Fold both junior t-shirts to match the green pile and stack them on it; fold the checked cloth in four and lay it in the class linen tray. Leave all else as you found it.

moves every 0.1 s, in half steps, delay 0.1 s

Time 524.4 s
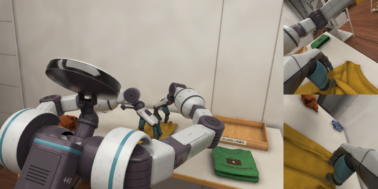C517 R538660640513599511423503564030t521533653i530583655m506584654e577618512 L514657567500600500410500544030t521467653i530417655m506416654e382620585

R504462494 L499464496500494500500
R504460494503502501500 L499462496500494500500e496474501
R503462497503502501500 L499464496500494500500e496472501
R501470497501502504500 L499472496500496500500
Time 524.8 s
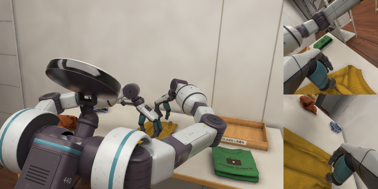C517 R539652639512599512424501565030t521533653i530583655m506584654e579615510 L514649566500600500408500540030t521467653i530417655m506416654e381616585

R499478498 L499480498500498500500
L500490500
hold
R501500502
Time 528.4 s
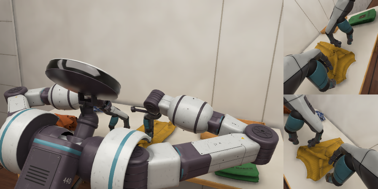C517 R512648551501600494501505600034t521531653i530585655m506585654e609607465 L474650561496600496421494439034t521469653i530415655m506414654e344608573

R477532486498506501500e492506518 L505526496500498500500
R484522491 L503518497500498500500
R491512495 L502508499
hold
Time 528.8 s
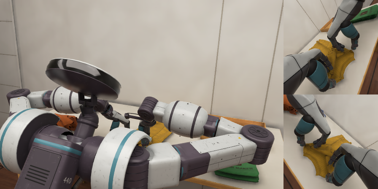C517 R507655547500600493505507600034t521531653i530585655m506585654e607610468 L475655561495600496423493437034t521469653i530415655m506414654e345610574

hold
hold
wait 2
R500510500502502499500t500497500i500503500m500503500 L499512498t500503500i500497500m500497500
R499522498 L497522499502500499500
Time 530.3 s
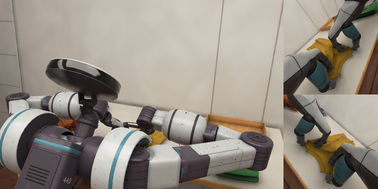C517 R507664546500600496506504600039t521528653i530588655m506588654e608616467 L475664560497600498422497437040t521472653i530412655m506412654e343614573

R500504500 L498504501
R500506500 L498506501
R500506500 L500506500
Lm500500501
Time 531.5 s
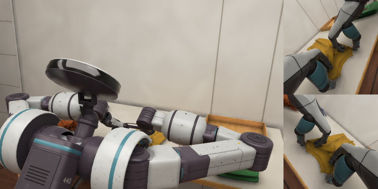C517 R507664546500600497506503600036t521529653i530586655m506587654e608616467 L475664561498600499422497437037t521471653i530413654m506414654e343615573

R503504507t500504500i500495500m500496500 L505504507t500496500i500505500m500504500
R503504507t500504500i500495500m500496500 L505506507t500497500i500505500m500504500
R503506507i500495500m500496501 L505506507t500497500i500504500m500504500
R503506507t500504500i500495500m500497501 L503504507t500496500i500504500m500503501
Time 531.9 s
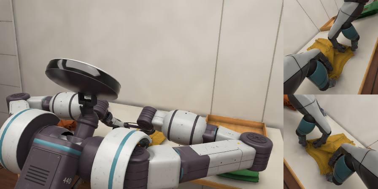C517 R507665548500600497506503600024t521535653i530579654m506580654e608616467 L476664562498600498422497437025t521466653i530420654m506420654e344615573

R505504507t500504500i500496500m500497501 L503506507t500496500i500504500m500503501
R505506507t500504500i500496500m500496500 L505506507t500496500i500504500m500503501
R506506509t500504500i500496500m500496500 L506506509t500496500i500504500m500503501
Rt500504500i500496500m500496501 Lt500496500i500504500m500503501
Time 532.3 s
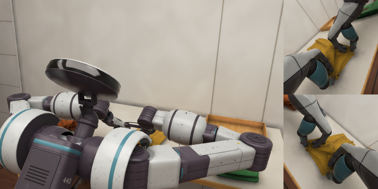C517 R508665550500600497506503600014t521539653i530573654m506574654e607617468 L477664563498600498422497437015t522462653i530426654m506426654e345615573

R501506504t500505500i500496500m500497501 Lt500496500i500503501m500503501
Rt500505500i500496500m500497501 Lt500496500i500503501m500503501
Rt500505500i500496500m500496500 Lt500496500i500504500m500504500
Rt500506499i500496500m500496500 Lt500495500i500506500m500504500
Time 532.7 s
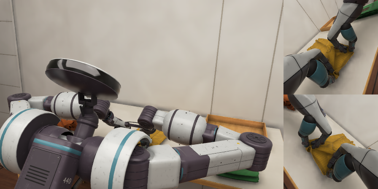C517 R508665550500600497506503600006t522543654i530569654m506570654e607617468 L477664564498600498422497437007t522457653i530430655m506430654e345615574

Rt500506499i500495500m500496500 Lt500495500i500506500m500504500
Rt500506499i500495500m500501500 Lt500495500i500506500m500504501
Ri500494499 Lt500494500i500507499m500504501
Rt500505500 Lt500493499m500505500
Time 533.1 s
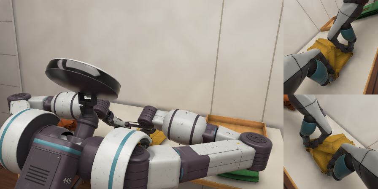C517 R508665550500600497506503600000t522547653i530565655m506568654e607617468 L477664564498600498422497437000t522455654i530434656m506434655e345615574

Rt499505500 Lt500493498i500507498m500502499
Rt499506500 Lt501485495i499511496m500505497
Rt499508499m500501501 Lt501479493i499515494m500506497
Rt500508497i499497499m500499500 Lt502477492i498516494m500507497
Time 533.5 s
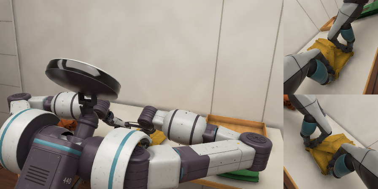C517 R508665550500600497506503600000t522549654i530562655m506569654e607617468 L477664564497600498422497437000t522454654i530436655m506437654e345615574

Rt501515495i499492497m500496499
Rt502521492i499486495m500494498
Rt502521492
hold
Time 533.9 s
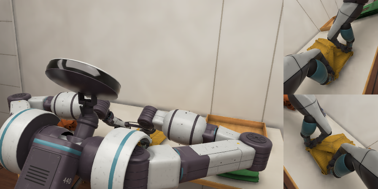C517 R508665550500600497506503600000t521551654i531562655m506568654e607617468 L477665564497600498422497437000t520452654i529439654m505437654e345615574

Rm500495498
R502502499 L499504503
R503494501 L500496504
R503486503 L501486504498500501500
R502476506 L502478506
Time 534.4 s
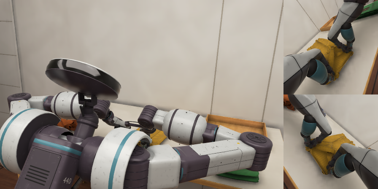C517 R508664550500600496506504600000t520552653i531561655m505568654e607616468 L477664564497600498422496437000t520452654i529440654m505437654e345615574

R501472504m501495498 L502474506
R501470504 L501472504
R501472504 L501472504
R501474504 L503474503
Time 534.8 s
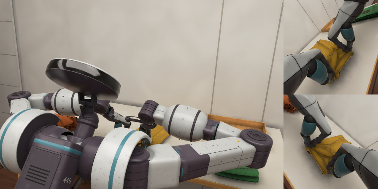C517 R509658551500600496506504600000t520551653i531561655m506568654e607614468 L478658565497600497422496437000t520452654i529440654m505437654e346613574

R501480504 L503480503
R503488501 L501490502
Re501492497
L500500500
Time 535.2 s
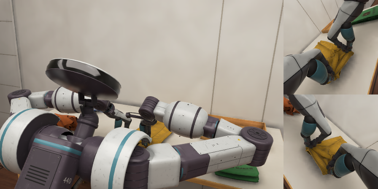C517 R509654552500600496506504600000t520551653i531561655m506568654e607612469 L478654565497600497422496437000t520452654i529440654m505437654e346611574

hold
hold
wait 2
R501494504 L501492504
R503486507 L504484509499500503500
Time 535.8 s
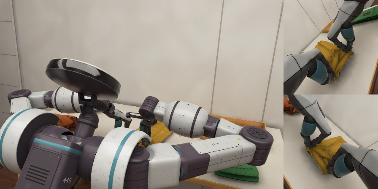C517 R509654552500600496506504600000t520551653i531561655m506568654e607611469 L478654565497600497422496437000t520452654i529440654m505437654e346611574

R505476513498498501500 L507476512e509478505
R509470518 L510470515
R513464523498500501500 L513462523499500503500
R516460528496500501500 L515458531
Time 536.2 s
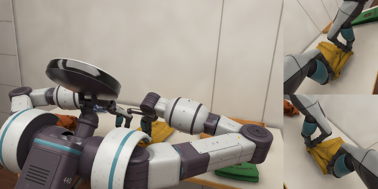C517 R510650554500600495505505600000t520551653i531561655m506568654e607609469 L479650568496600497422495437000t520452654i529440654m505437654e348607575

R517460532e495472509 L518458534499500503500
R519460536496498500500e493472514 L519460536497500503500
R520458539496498500500 L520458539497498503500
R522460543496500500500 L523460542497498503500
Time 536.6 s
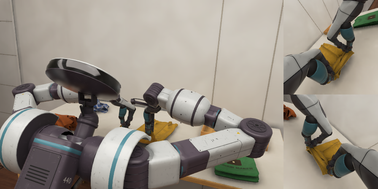C517 R514641561499600492504508600000t520551653i531561655m506568654e606604472 L483641575494600495422492437000t520452654i529440654m505437654e353603577

R523462547496500500500 L524464544498500505500
R523466547494500500500 L526466548498500505500e532480511
R524472549494500500500 L526472550498500505500e534478510
R526478550496500500500 L526478548498500505500
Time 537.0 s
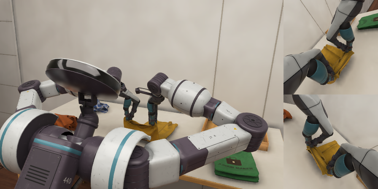C517 R519633571499599488504512599000t520551653i531561655m506568654e603600477 L488632585490599492423488437000t520452654i529440654m505437654e360599580

R527486552496500500500 L526484550497498503500
R528488553496500500500e487490522 L530488553497498503500
R528492553494498500500e484488526 L529492555498500505500
R528492553494498500500e484492526 L529492555498500505500
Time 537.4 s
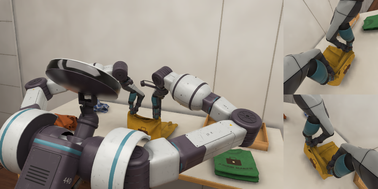C517 R524629582499599484504516599000t520551653i531561655m506568654e600599482 L494628596487599489424483437000t520452654i529440654m505437654e369597582

R529494555496500500500 L528496553497498503500
R527498556496500500500 L530498553497498503500
R526504554496500500500 L530504553498500505500
R528510553496500500500 L528510553498500505500e548496507
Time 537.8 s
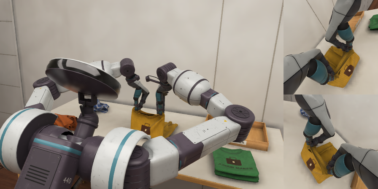C517 R530628594499598478503522598000t520551653i531561655m506568654e596598489 L500627608483598486425478437000t520452654i529440654m505437654e379596584

R527518552494500500500 L528518553498500505500e545498505
R525524552494500500500 L527522552498498505500e543502504
R525528550496498500500 L526528550497498503500e543508504
R526528550495498498500 L526530550497500503500
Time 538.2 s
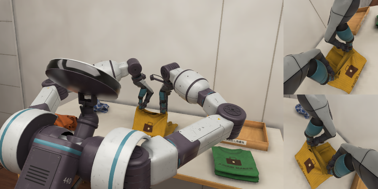C517 R536631605498596473503527596000t520551653i531561655m506568654e591599497 L506631619479596483427473438000t520452654i529440654m505437654e389596586

R525530546495500498500e474502532 L525532546498500505500
R522534543496500500500e475504529 L524534544498500505500
R522536543496500500500 L523536540498500505500
R519542542496500500500 L522542539498500505500
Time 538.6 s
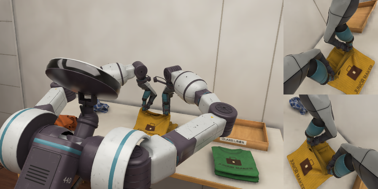C517 R541638615498595468502532595000t520551653i531561655m506568654e585600504 L511637629476595479428468439000t520452654i529440654m505437654e400598586

R520548539496500500500 L522546539497498503500
R519548537496500500500 L520546539499498503500
R515544533497498499500 L518546534499500503500
R514542529497498499500 L516544528
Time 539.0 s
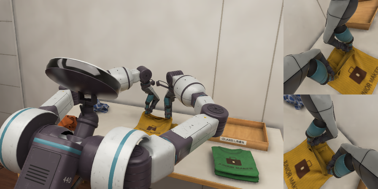C517 R546647624498593464502536593000t520551653i531561655m506568654e578604511 L515647638473593476429464439000t520452654i529440654m505437654e410602586

R512538525 L512538523501500502500
R510532520 L510532520
R507524512 L508524514
R506518509499500498500 L507516508
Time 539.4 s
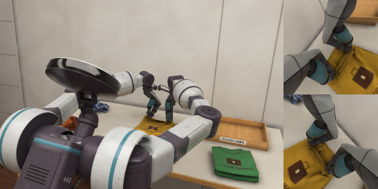C517 R548656630498593463501537593000t520551653i531561655m506568654e574608515 L518656643471593475430462440000t520452654i529440654m505437654e417606585

Re497496503 L503508503
Le501494502
hold
R500498500 L500496500500500500500
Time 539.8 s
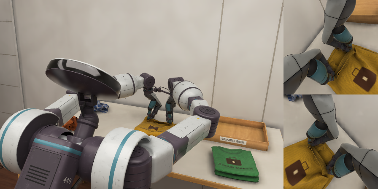C517 R549658631499592462501538592000t520551653i531561655m506568654e573608516 L519658644471593476430462439000t520452654i529440654m505437654e418607585

hold
hold
hold
hold
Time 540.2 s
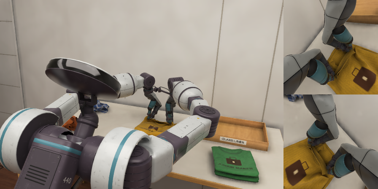C517 R549658631499593462501538593000t520551653i531561655m506568654e573608516 L519658644471593476430462440000t520452654i529440654m505437654e418606585

hold
hold
R503492501 L501492502
R503486503503500501500 L501486504501500497500
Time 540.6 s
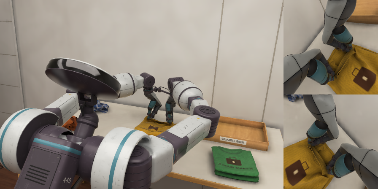C517 R549658631499593462501538593000t520551653i531561655m506568654e573608516 L519658644471593476430462439000t520452654i529440654m505437654e418606585

R502482506504500500500 L501482504503500497500
R504484505504502499500 L501486504503500497500
R504490505504502499500 L502490506503500497500
R505498507504500500500 L503498507503500497500
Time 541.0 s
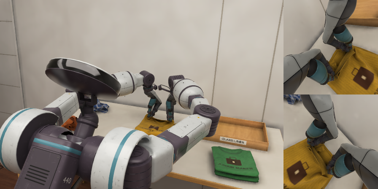C517 R550654632499594465502535594000t520551653i531561655m506568654e573607516 L519654645473594477429465439000t520452654i529440654m505437654e418605585

R505504507504500500500 L505504507503500497500
R505508507504500500500 L505510507501500497500
R503512507504500500500 L503514507501500497500
R502514506504500499500 L502514506503500497500
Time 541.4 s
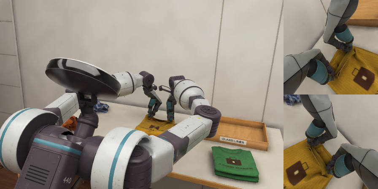C517 R551655633499595468502532595000t520551653i531561655m506568654e574607515 L520655647475595479428467438000t520452654i529440654m505437654e417606585

R503510503 L501508504
hold
R500500500
hold
Lm501505497
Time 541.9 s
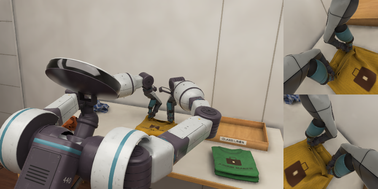C517 R551657634499595469502531595000t520551653i531561655m506568654e574608515 L520657648477595480428469438000t520452654i529440654m505437654e417607585

R499500503503500501500t503511495i499498499m500500499 L503500501t503487495i500504498m501499499
R500500506t502494499i499509500m500509500 L505500502501500497500t502504498i501489501m501488500
R501500508503500501500t502485500i500518501m500515501 L509500505t501516500i501480501m500482501
R497498510504500500500t501481500i500518500m500514501 L509498507503500497500t501518500i501479500m500484500
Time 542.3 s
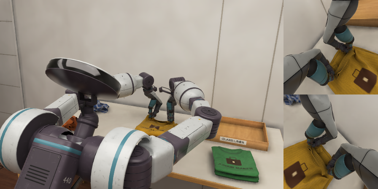C517 R551657635499595470502530595000t520550652i530565655m506572653e574609515 L521657648478595480428470438000t520452652i529435654m506431654e417607585

R499496509t500486501i500516500 L509498505503500497500t500513501m500489500
R503496507504500500500i499507499 L504496505503500497500i500494500
R502494506506500500500 L502494506503500497500
R501494504506500500500 L500494504503500497500
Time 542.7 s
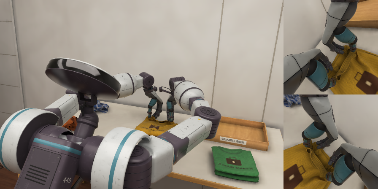C517 R551656637499596473502527596029t521533653i530583655m506583654e574609515 L523656650480596482427473437030t521468653i530417655m506417654e418607585

R503490503 L500490504503500497500
R503488503504500500500 L500488504503500497500
R501486504506500500500 L501486504503500497500
R503486501 L499486503503500497500
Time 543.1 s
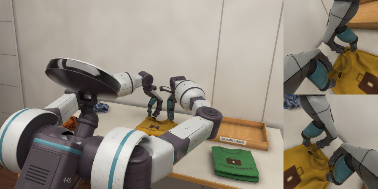C517 R552654638499597477502523597030t521533654i530583654m506583654e575609514 L523654651482597484426476437031t521468653i530417655m506416654e416607586

R503488501504500499500 L499488503503500497500
R502490499 L497490503503500497500
hold
hold
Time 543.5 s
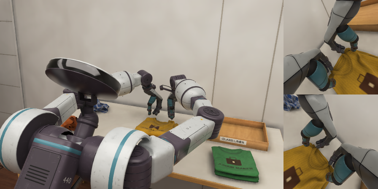C517 R552652638500598479502521598030t521533654i530583654m506583654e576608513 L523652651484598487426479436031t521468653i530417655m506416654e414607586

hold
hold
R501486497504498500500t500499500i500502500m500501500 L497486499501500497500t500501500i500498500m500499501e487488501
R501472493509498501500t500495500i500505500m500505500e520488481 L492472497504500494500t500505500i500495500m500495501
R503464486511496500500t500492500i500508500m500508500 L486464493507502491500t500508500i500491500m500492500
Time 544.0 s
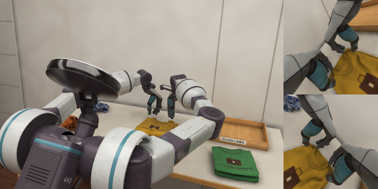C517 R552650638500598481501519598031t521532653i530584654m506584654e577608512 L522650651486598487426481436032t521468653i530416655m506416655e413606586

R500464485511492500500t500489500i500510500m500510500 L485466484507506491500t500511500i500490500m500489500
R500476485509488501500t500489500i500511500m500511500 L482478473510512492500t500511500i500489500m500489500
R498484486508484503500t500488500i500511500m500511500 L481490463510516494500t500512500i500489500m500489500
R498490486506478504500t500488500i500511500m500511500 L476496451510520494500t500512500i500489500m500489500
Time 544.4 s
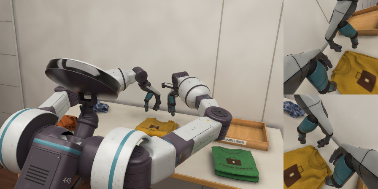C517 R552643635500599489494511599055t521520654i530596654m506596655e582606507 L519644647491600495421490440056t521480653i530404655m506403655e403604587

R497490486504472505500t500488500i500511500m500511500 L475494443511526496500t500512500i500489500m500489500
R497492486502470506500t500489500i500511500m500511500 L471494438510530498500t500511500i500489500m500489500e438504497
R498496486502470506500t500489500i500511500m500511500 L471496438510530498500t501511500i500489500m500489500e445502496
R497498486502468506500t500491500i500509500m500509500 L475498443508530499500t501510500i500491500m500491500e448506495
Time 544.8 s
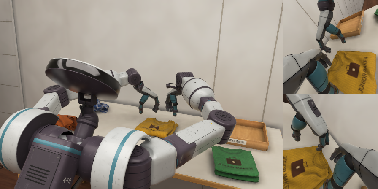C517 R552641632499600492474507596083t521506654i530610654m506610655e585609504 L514642635494600506410498456084t521494653i530389655m506389655e389607586

R495498487500468504500 L477502449508530499500
R494500485500470504500 L482502460507528501500t500503500
R492500486500472504500e498506501 L487500468505528502500
R490502487500472504500e496504501 L493502471503526501500
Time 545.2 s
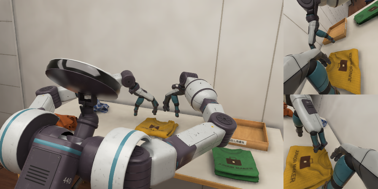C517 R550641629498600493452505587098t521499654i530617654m506617655e586612503 L510642625497599515403500476100t522503653i530383655m506382655e379608585

R485502489500474504500 L495504472503524501500
R481508490500474504500 L500508472503526501500
R477508492498472505500 L504508473503526501500
R473510492498472505500 L508510473503524501500
